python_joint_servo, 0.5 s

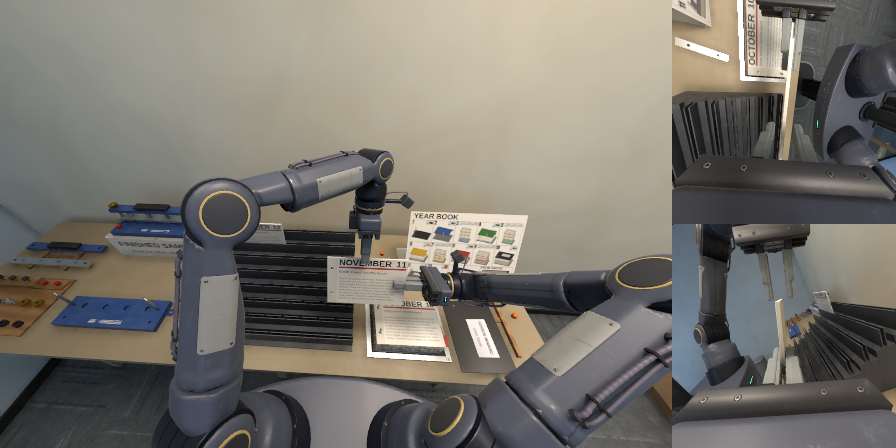R joints 44 41 19 112 48 77 53, 381 -143 1057, 0 100 0, 93 0 -37, 5. L joints -25 47 21 67 -15 97 -41, 412 -52 1136, -34 0 -94, -94 0 34, 26. Torso joints 578. Base. Camera 55 3 1595, 71 4 -70, 5 -100 0
right.servo_j([0.766, 0.708, 0.324, 1.951, 0.844, 1.352, 0.933])
right.gripper.move(0.005)
left.servo_j([-0.437, 0.817, 0.364, 1.174, -0.266, 1.689, -0.718])
left.gripper.move(0.026)
torso.move(0.578)
base.move(0.000, 0.000, 0.000)

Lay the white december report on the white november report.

right.servo_j([0.822, 0.734, 0.165, 1.835, 0.741, 1.507, 1.220])
right.gripper.move(0.000)
left.servo_j([-0.288, 0.702, 0.331, 1.200, -0.349, 1.691, -0.908])
